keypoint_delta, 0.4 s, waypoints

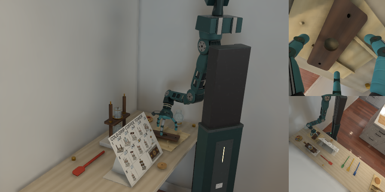R 178 1019 2060, -1 100 0, 39 0 92, 136, tips 0 -77 152, 66 38 152, -66 38 152. Base. Camera 1094, 1 35 94, 100 -3 0

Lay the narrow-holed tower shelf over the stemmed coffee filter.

R501535500500501501505500499t500500499i500501500m500500500 B500500500
